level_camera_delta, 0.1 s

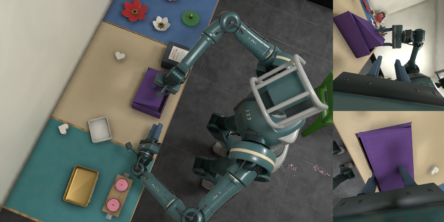R 95 1521 654, -26 96 10, -90 -28 35, 57. L 81 1483 459, 36 0 93, 47 -86 -18, 36. Base. Camera 1618, 8 94 34, 100 -8 0

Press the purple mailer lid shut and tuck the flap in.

R501512500499501495503 L499501500500500500500 B500500500
